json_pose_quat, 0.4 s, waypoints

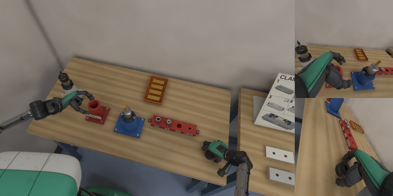R 460 -522 18, 2 0 -100, 65 76 2, 65, tips 15 7 125, 24 87 126, 6 87 125, -10 40 66, -21 39 60. L 481 105 223, 14 -70 -70, -98 -20 0, 62, tips 15 -9 124, 24 -85 125, 6 -85 125, -10 -40 66, -21 -40 60. Base. Camera 93 -269 1046, 51 12 -85, 25 -97 1
{"right": {"position": [0.460, -0.522, 0.018], "rotation": [0.012, 0.344, 0.939, 0.004], "gripper": 0.065, "thumb": [0.015, 0.007, 0.125], "index": [0.024, 0.087, 0.126], "middle": [0.006, 0.087, 0.125], "ring": [-0.010, 0.040, 0.066], "little": [-0.021, 0.039, 0.060]}, "left": {"position": [0.481, 0.105, 0.223], "rotation": [0.244, 0.714, -0.585, 0.298], "gripper": 0.062, "thumb": [0.015, -0.009, 0.124], "index": [0.024, -0.085, 0.125], "middle": [0.006, -0.085, 0.125], "ring": [-0.010, -0.040, 0.066], "little": [-0.021, -0.040, 0.060]}, "base": [0.000, 0.000, 0.000]}

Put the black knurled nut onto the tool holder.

{"right": {"position": [0.462, -0.522, 0.018], "gripper": 0.052, "thumb": [0.015, 0.013, 0.125], "index": [0.024, 0.080, 0.126], "middle": [0.006, 0.078, 0.125], "little": [-0.021, 0.039, 0.059]}, "left": {"position": [0.481, 0.106, 0.224], "rotation": [0.243, 0.714, -0.586, 0.298], "middle": [0.006, -0.086, 0.125], "little": [-0.021, -0.040, 0.059]}, "base": [0.000, 0.000, 0.001]}
